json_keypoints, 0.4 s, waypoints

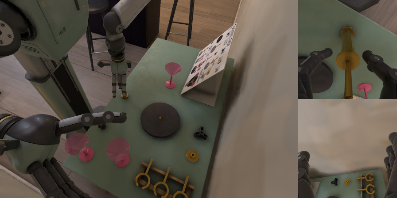R 489 -434 480, 98 7 -17, 0 -93 -38, 126, tips 0 -75 145, 23 74 147, 0 74 147, -23 74 147. L 291 26 127, 0 0 -100, -26 97 0, 50, tips 0 35 145, 23 -102 130, 0 -33 147, -23 -102 130. Base. Camera 582 -491 761, -17 57 -80, 96 29 1
{"right": {"points": [370.8, -442.3, 500.5, 488.9, -366.5, 507.5, 488.7, -501.7, 452.2], "thumb": [0.0, -75.3, 145.1], "index": [23.0, 73.6, 146.7], "middle": [0.0, 73.6, 146.7], "ring": [-23.0, 73.6, 146.7]}, "left": {"points": [291.1, 25.5, 247.3, 282.0, 59.4, 127.4, 300.0, -8.4, 127.3], "thumb": [0.0, 34.9, 144.8], "index": [23.0, -102.0, 129.8], "middle": [0.0, -32.9, 146.6], "ring": [-23.0, -102.0, 129.8]}, "base": [0.0, 0.0, 0.000]}

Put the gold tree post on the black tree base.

{"right": {"points": [370.9, -443.0, 500.1, 488.9, -367.1, 507.2, 488.8, -502.4, 452.1]}, "left": {"points": [291.8, 25.2, 247.1, 285.0, 50.6, 127.1, 298.5, -0.2, 127.1], "thumb": [0.0, 24.6, 144.8], "index": [23.0, -103.5, 129.2], "middle": [0.0, -22.7, 146.6], "ring": [-23.0, -103.5, 129.2]}}
